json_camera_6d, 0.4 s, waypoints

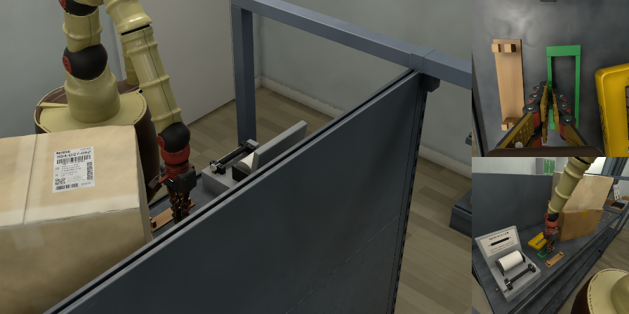R -147 169 1804, 4 80 60, 74 38 -55, 5. Camera 1236, -5 -80 -59
{"arm": {"position": [-0.147, 0.169, 1.804], "rotation": [0.666, -0.467, 0.581, 0.745, 0.378, -0.550], "gripper": 0.005}}

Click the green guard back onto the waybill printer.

{"arm": {"position": [-0.136, 0.031, 1.823], "rotation": [0.675, -0.463, 0.574, 0.737, 0.381, -0.559], "gripper": 0.000}}
